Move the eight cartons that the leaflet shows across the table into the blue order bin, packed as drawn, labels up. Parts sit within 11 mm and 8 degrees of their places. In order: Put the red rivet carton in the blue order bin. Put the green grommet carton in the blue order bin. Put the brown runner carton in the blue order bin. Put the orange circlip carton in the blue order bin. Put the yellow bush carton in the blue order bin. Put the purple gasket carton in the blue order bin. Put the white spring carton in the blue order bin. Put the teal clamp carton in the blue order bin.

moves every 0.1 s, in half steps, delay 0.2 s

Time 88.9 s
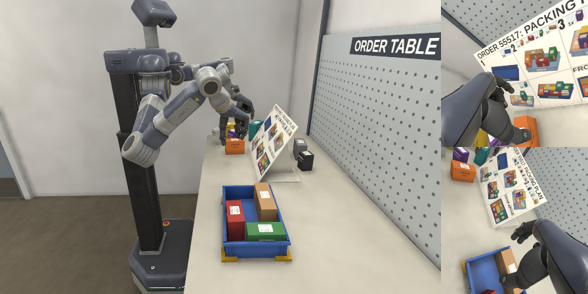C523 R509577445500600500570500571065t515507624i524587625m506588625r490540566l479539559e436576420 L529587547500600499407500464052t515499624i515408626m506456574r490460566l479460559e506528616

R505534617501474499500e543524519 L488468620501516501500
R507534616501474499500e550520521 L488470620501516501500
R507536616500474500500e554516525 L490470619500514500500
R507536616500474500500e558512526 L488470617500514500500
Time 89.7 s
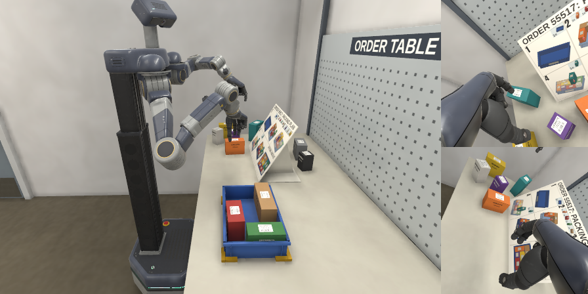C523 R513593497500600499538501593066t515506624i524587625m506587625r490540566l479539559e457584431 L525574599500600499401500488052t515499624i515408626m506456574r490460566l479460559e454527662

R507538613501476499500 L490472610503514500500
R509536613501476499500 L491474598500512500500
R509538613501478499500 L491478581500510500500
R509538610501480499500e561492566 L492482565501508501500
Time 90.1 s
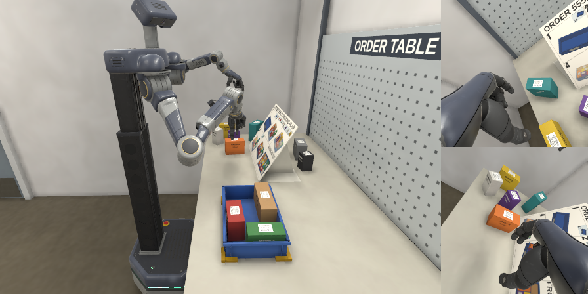C523 R515602523500600499520501598066t515506624i524587625m506587625r490540566l479539559e473586442 L523567625500600500400500498052t515499624i515408626m506456574r490460566l479460559e431534665

R508538603501480499500e554490565 L493486547
R508536592501484499500e544492563 L493490530501502499500
R506534573501488499500e530496555 L494494514501502499500
R506532557501490499500e519498544
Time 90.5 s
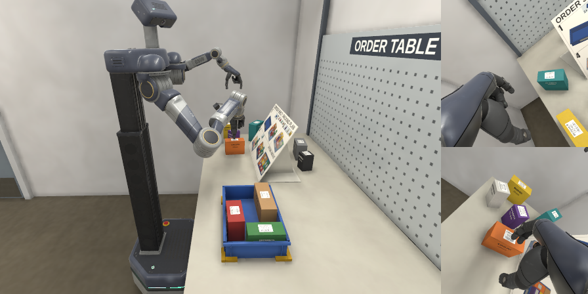C523 R517611548500600499503501600066t515506624i524587625m506587625r490540566l479539559e487585457 L521563640500600500400500504052t515499624i515408626m506456574r490460566l479460559e425537665

R505528535503494500500
R503522520503496500500 L499498496
R501512507
hold
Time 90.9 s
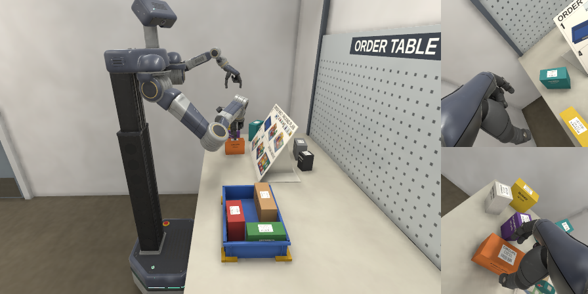C523 R518618562499600499495501600066t515506624i524587625m506587625r490540566l479539559e492584467 L521563643500600500400500505052t515499624i515408626m506456574r490460566l479460559e424538664

hold
hold
hold
hold
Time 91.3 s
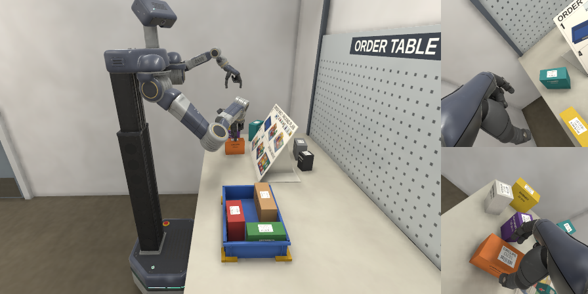C523 R518620563500600500494500600066t515506624i524587625m506587625r490540566l479539559e492584468 L521563643500600500400500505052t515499624i515408626m506456574r490460566l479460559e424538664

R499498496 L499498496
L497498494
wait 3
R499508499
R499516499
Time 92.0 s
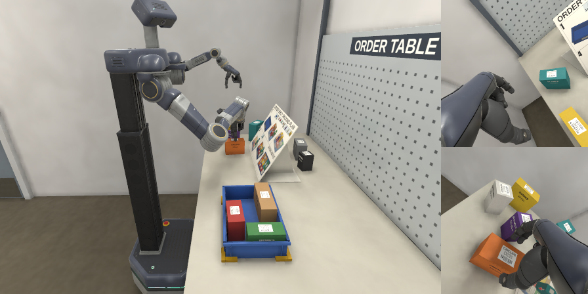C523 R518620563500600500494500600066t515506624i524587625m506587625r490540566l479539559e492585468 L521563642500600500400500505052t515499624i515408626m506456574r490460566l479460559e424538664

R497522497
R499524496
R499520496
R499514499
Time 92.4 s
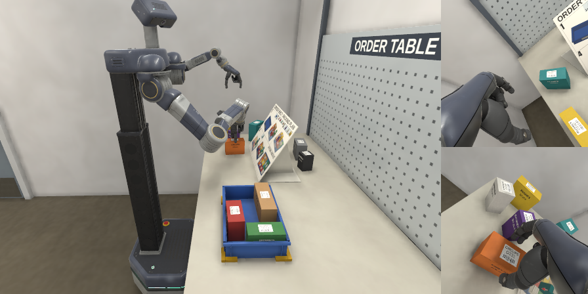C523 R518623563499600500494500600066t515506624i524587625m506587625r490540566l479539559e490586468 L521563642500600500400500505052t515499624i515408626m506456574r490460566l479460559e424538664

R499508499
hold
hold
hold
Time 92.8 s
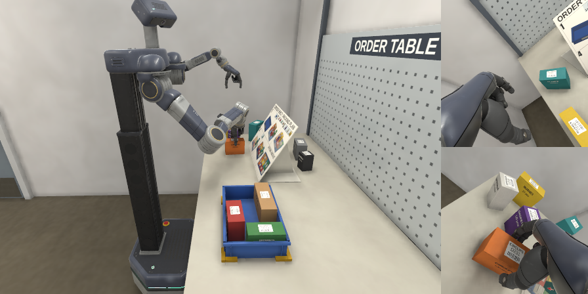C523 R518627562499600500494500600066t515506624i524587625m506587625r490540566l479539559e489587468 L521563642500600500400500505052t515499624i515408626m506456574r490460566l479460559e424538664

Rt500508500i500492500m500492500
R499500499t500512500i500488500m500488500
R499502499t500512500i500488500m500488500
Rt500499500i500501500m500501500
R497500497t500507499i499499500m500499499r500501498l500500498
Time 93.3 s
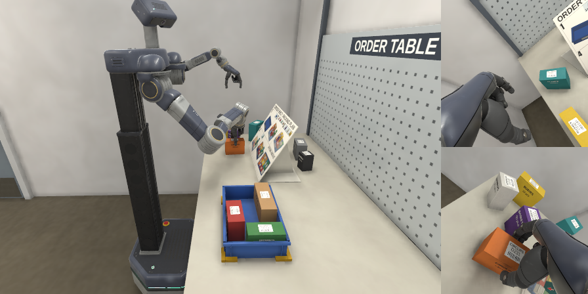C523 R518627562500600500494500600053t515513624i524581625m506581626r490540566l479539559e489587468 L521563642500600500400500505052t515499624i515408626m506456574r490460566l479460559e424538664

Rt501516498i499495499m500495498r500500497
R499496499t501519497i499492499m500492498r500500497l500500497
R499494499t502521496i499488498m500489497r500500497
R497484497i499487498m500487497r500500497l501501498
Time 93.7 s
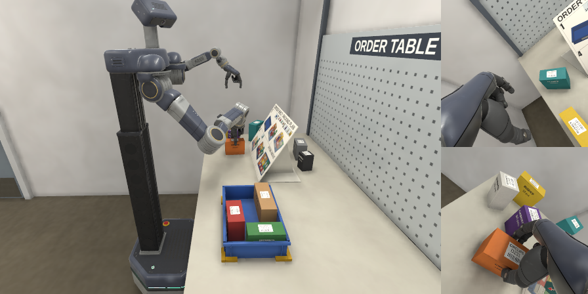C523 R518627562500600500494500600049t515515624i524579625m506579625r490540564l479539558e489588468 L521563642500600500400500505052t515499624i515408626m506456574r490460566l479460559e424538664

R497472492t501521496r500500497l501501498
R497460480500502497500r500500497l500501498 L497498497
R497454466l500500498e504486473
R497456443r500501497l500500498e493490459
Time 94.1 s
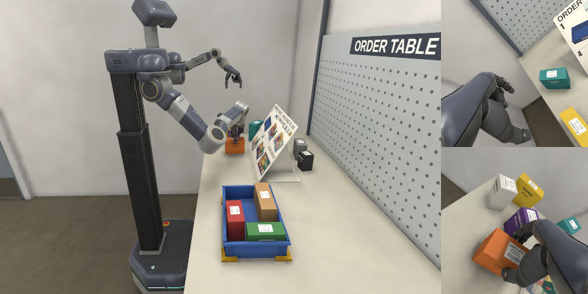C523 R518624562500600500494500600048t515516624i524578625m506578625r490540561l479540555e489587468 L521563642500600500400500505052t515499624i515408626m506456574r490460566l479460559e424538664

R495464425e480498449
R496472415501502501500e470502445
R495480411m499489498r499501499l500501499
R496484418
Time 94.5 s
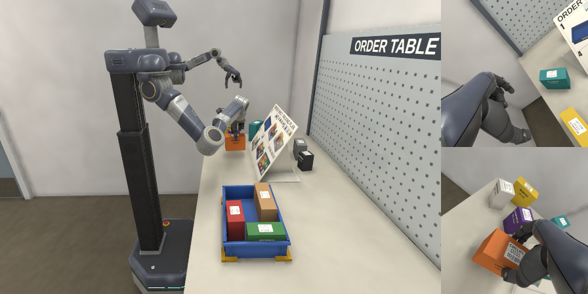C523 R518615551501600500495500600048t515516624i524578625m506578625r491541557l479540552e487585459 L521563642500600500400500505052t515499624i515408626m506456574r490460566l479460559e424538664

R495488431
R497492446r500502499l500501499
R497492460
R498494479
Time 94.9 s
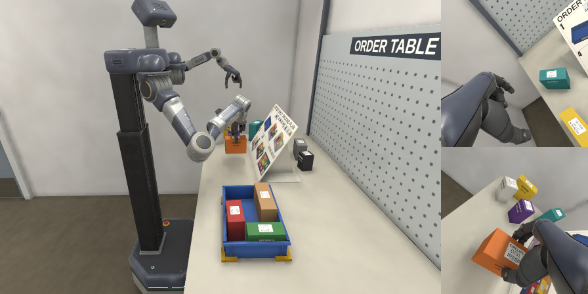C523 R518612533501600501496499600048t515516624i523578625m506578625r490542556l478541552e479587449 L521563642500600500400500505052t515499624i515408626m506456574r490460566l479460559e424538664

hold
hold
hold
R497496480
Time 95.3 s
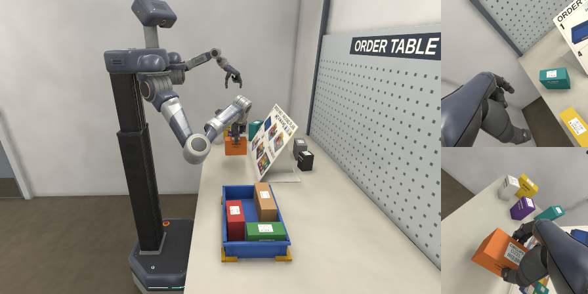C523 R518611528500600501495499600048t515516624i523578625m506578625r490543556l478542551e476587446 L521563642500600500400500505052t515499624i515408626m506456574r490460566l479460559e424538664

R495492459499502499500e483496478
R497488441e473494471
R497486426e466496469
R496486415e460496466
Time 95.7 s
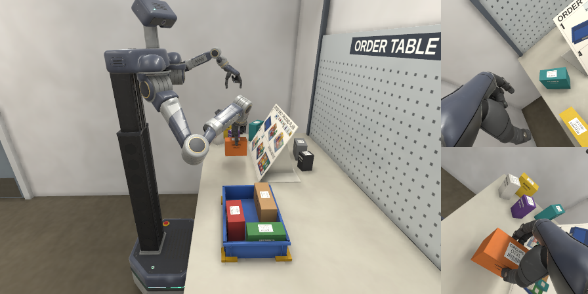C523 R517611524501600500496500600048t515516624i523578625m506578625r490543556l478542551e474587444 L521563642500600500400500505052t515499624i515408626m506456574r490460566l479460559e424538664

R495486408e459494465
R495484402499502501500e460492466
R496482401e463490469
R496482401e464486471
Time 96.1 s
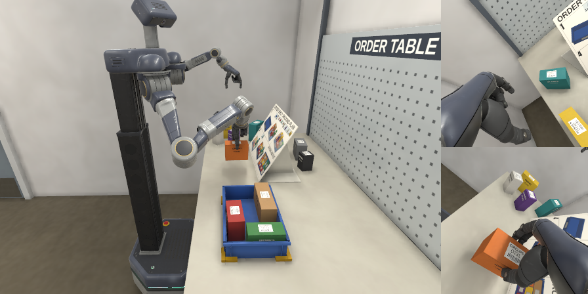C523 R517608506501600500496500600048t515516624i523578625m506578625r490543556l478542551e465586436 L521563642500600500400500505052t515499624i515408626m506456574r490460566l479460559e424538664

R495484402e467484473
R496484404499500499500e470484473
R496484404499502499500e474478472
R496482401e473460462
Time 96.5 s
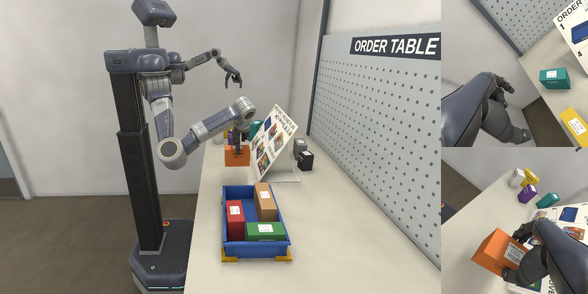C523 R517605484501600500497500600048t515516624i523578625m506578625r490543556l478542551e456584430 L521563642500600500400500505052t515499624i515408626m506456574r490460566l479460559e424538664

R495484402e474450461
R495484405e476446462
R496486410499502501500e481450468
R497490421e484452473
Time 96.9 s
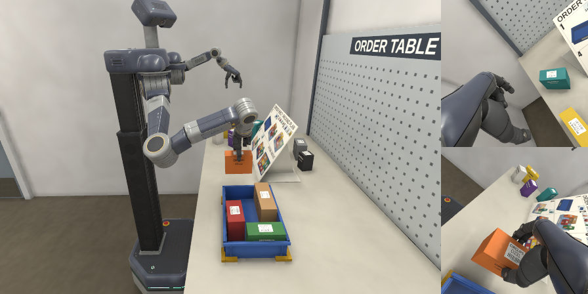C523 R516602462502600500498500600048t515516624i523578625m506578625r490543556l478542551e450577423 L521563642500600500400500505052t515499624i515408626m506456574r490460566l479460559e424538664

R495498436e489462480
R497506458499500499500e493482490
R498512476
R497508489
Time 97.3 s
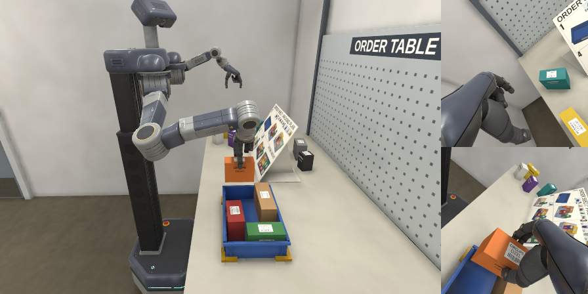C523 R516601444501600499499501600048t515516624i523578625m506578625r490543556l478542551e446567417 L521563642500600500400500505052t515499624i515408626m506456574r490460566l479460559e424538664

Rt500522495m500489497
hold
hold
hold
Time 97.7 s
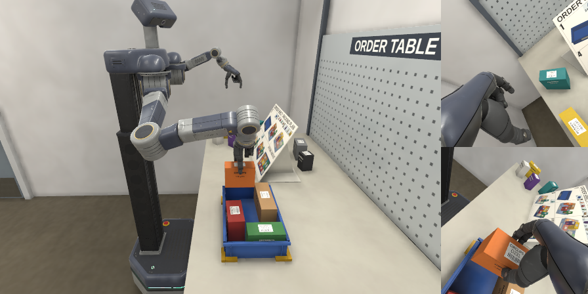C523 R516603441502600499499501600048t515516624i523578625m506578625r490543556l478542551e445567417 L521563642500600500400500505052t515499624i515408626m506456574r490460566l479460559e424538664

hold
R499496504
hold
hold
R497498500
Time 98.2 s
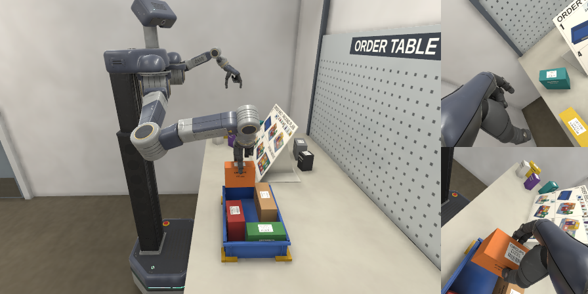C523 R516603441502600499499501600048t514516624i523578625m506578625r490543556l478542551e445567417 L521563642500600500400500505052t515499624i515408626m506456574r490460566l479460559e424538664

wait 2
R500504500500502500500
R501512501501502501500
R500518500
R500524500
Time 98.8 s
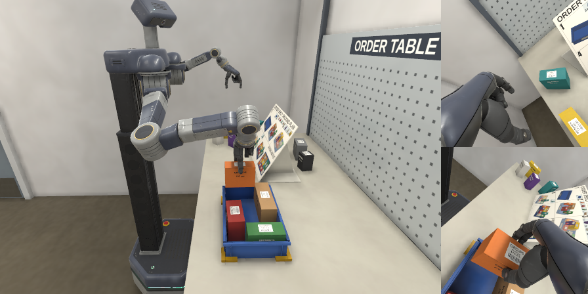C523 R516603441502600499500501600048t514516624i523578625m506578625r490543556l478542551e445567417 L521563642500600500400500505052t515499624i515408626m506456574r490460566l479460559e424538664

R499534501
R497544500
R497548500e494516509
R497550500e494516509
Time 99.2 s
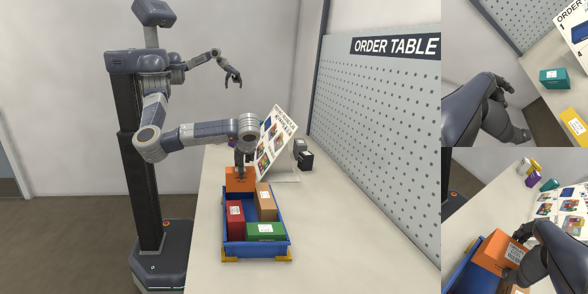C523 R516610441501600500500500600048t514516624i523578625m506578625r490543556l478542551e445570418 L521563642500600500400500505052t515499624i515408626m506456574r490460566l479460559e424538664

R497546500t502522496i500489499e496516510
R499538501e497516509
R497528500e500510506
R497518500e499508504
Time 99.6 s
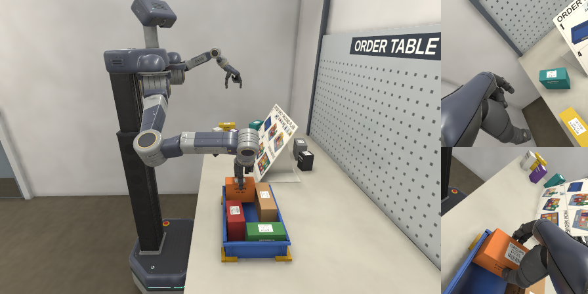C523 R516621441501600500500500600048t514516624i524578625m506578625r490543556l478542551e444574420 L521563642500600500400500505052t515499624i515408626m506456574r490460566l479460559e424538664

R497506500e500502503
R499500501
hold
hold
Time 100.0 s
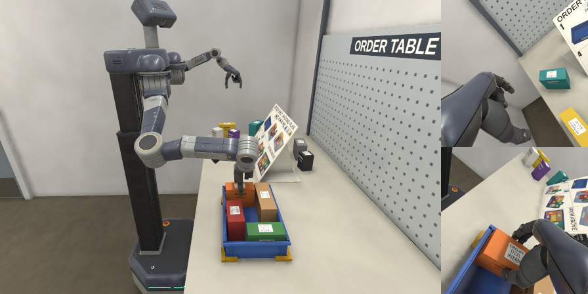C523 R516626441501600500500500600048t514515624i524578626m506578625r490543556l478542551e444576421 L521563642500600500400500505052t515499624i515408626m506456574r490460566l479460559e424538664

Rt502517497i499492499m500492498
Rt501506500i500497500m500497500
R497498500t500499500i500501500m500501500
R497494500t500498500i500502500m500502500
R497484500t500498500i500504500m500504500
R499472501t500497500i500504500m500504500
R497458511t500489500i500511500m500511500r500498504l500498503
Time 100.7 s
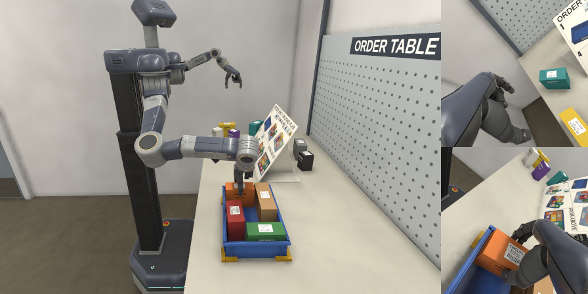C523 R516625441501600500500500600052t515513624i524579626m506580625r490543556l478542551e444576421 L521563642500600500400500505052t515499624i515408626m506456574r490460566l479460559e424538664

R497450525t500488500i500512500m500511500l500499503
R496454555t500492500r500498506l501498505e499494496
R495464585i499503500l500499503e503502500
R494476606r500500504e510510507
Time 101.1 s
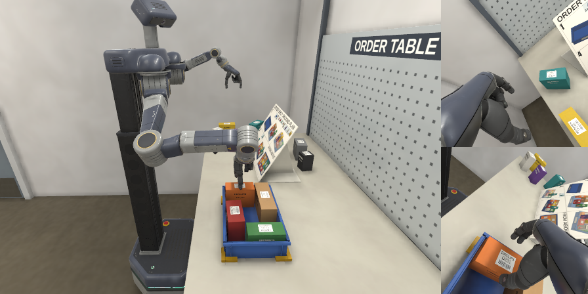C523 R516617444501600499500501600072t515503625i524590626m506590626r490542559l478541553e444574420 L521563642500600500400500505052t515499624i515408626m506456574r490460566l479460559e424538664

R495484619r500500502l500500502e518516513
R495490622r500500502e528518517
R494496620r500500502e536518518
R493498622l501500502e543516519
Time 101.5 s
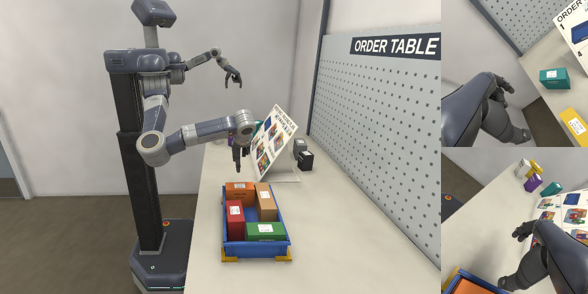C523 R515611466501600499500501600078t515500625i524593626m506593625r490541564l478540557e447576421 L521563642500600500400500505052t515499624i515408626m506456574r490460566l479460559e424538664

R494498623e551516525
R494498623r500499501e560512531
R494498620l500499501e565508533
R494498620e571504542
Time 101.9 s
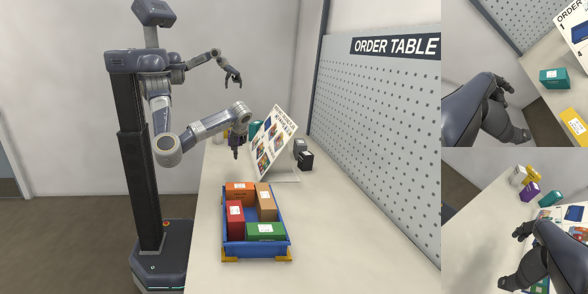C523 R514611494501600499500501600078t515500625i523593626m506593625r490541566l479540559e457579426 L521563642500600500400500505052t515499624i515408626m506456574r490460566l479460559e424538664

R495498622e575502549
R495498622e577500559
R494498620e576498566
R494498620e573494574
